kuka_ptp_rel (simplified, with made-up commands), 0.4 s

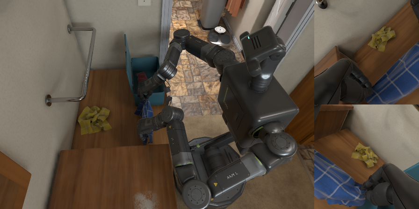R joints 67 68 -63 135 44 -81 68, 439 -253 141, 4 -1 -100, 100 -6 4, 0, tips 9 47 123, 21 51 126, 4 52 127, -12 47 122, -28 49 109. L joints 82 16 -79 111 39 -89 71, 473 -52 144, 4 -1 -100, -95 30 -5, 0, tips 14 -39 125, 17 -53 126, 2 -48 126, -13 -47 121, -28 -49 109. Torso joints 199. Base. Camera 552 433 1021, -15 -58 -80, -98 21 3

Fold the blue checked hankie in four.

R: PTP_REL {A1 2.87, A2 0.31, A3 2.75, A4 1.32, A5 1.86, A6 -3.29, A7 0.89}
L: PTP_REL {A1 2.90, A2 0.06, A3 1.71, A4 1.48, A5 0.34, A6 -3.21, A7 2.16}
L: GRIP(0.1)
